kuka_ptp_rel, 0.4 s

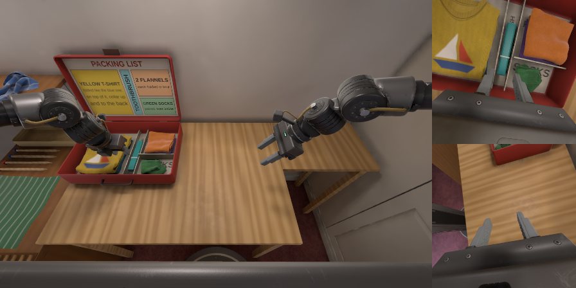R joints 103 47 -118 121 -36 9 -105, 452 -157 220, 0 58 -82, 100 -1 0, 55. L joints 93 55 -113 109 -60 -17 -40, 522 382 131, 27 0 -96, -1 -100 0, 40. Torso joints 752. Base. Head 0 52. Camera 126 0 691, 62 0 -79, 0 -100 0

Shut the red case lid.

L: PTP_REL {A1 1.26, A2 0.81, A3 0.68, A4 1.78, A5 -1.46, A6 0.06, A7 1.10}
